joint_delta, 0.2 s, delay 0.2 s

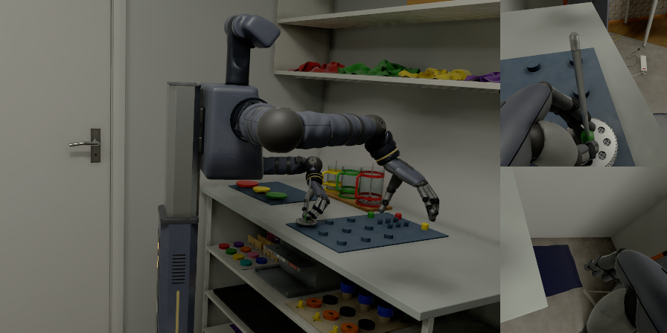R joints 68 101 -68 133 -120 73 -111, 400 -440 240, 0 0 -100, 87 -50 0, 96, tips 15 -12 123, 21 106 124, 4 106 125, -13 107 122, -28 104 102. L joints 14 44 -23 101 91 -83 -31, 376 189 48, -47 -23 -85, -42 91 -1, 9, tips 16 -34 124, 23 -58 125, 6 -59 124, -10 -43 56, -22 -42 51. Torso joints 722. Base. Camera -263 -1557 565, 23 96 -19, 97 -22 5

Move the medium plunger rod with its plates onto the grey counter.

R500500500499501500499500 L508510509523511490527491t500484495i499508497m500507497r500500500l500500500 B500500500
